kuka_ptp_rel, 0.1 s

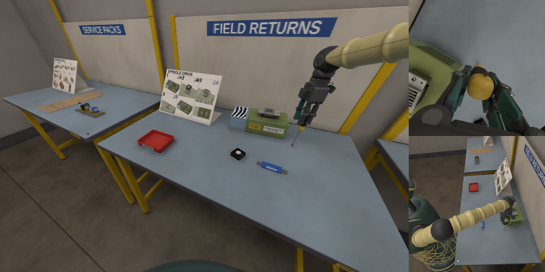R joints 144 24 28 89 -38 -70 106, 801 -227 164, 1 -1 -100, -98 -19 -1, 31. Torso joints 411. Base. Camera 134 25 475, 77 24 -59, 30 -95 0

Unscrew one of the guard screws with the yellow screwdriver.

GRIP(17.3)
